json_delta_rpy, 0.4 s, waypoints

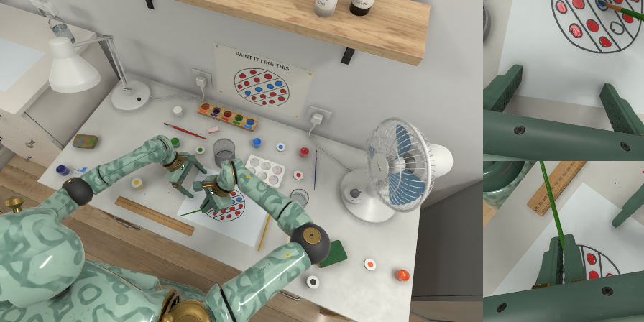R 439 -150 806, -35 42 -84, 75 66 1, 5. L 535 -87 766, -11 -54 -84, -98 20 0, 96. Base. Camera 192 -323 1700, 45 9 -89, 22 -98 1

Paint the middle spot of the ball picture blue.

{"right": {"position": {"x": -6.3, "y": -1.4, "z": -0.6}, "grip": 0.00}, "left": {"position": {"x": 0.4, "y": 0.9, "z": -5.5}, "rotation": {"roll": 0.6, "pitch": 0.0, "yaw": 0.0}}, "base": {"forward": -0.1, "left": -0.1, "turn_left": 0.0}}
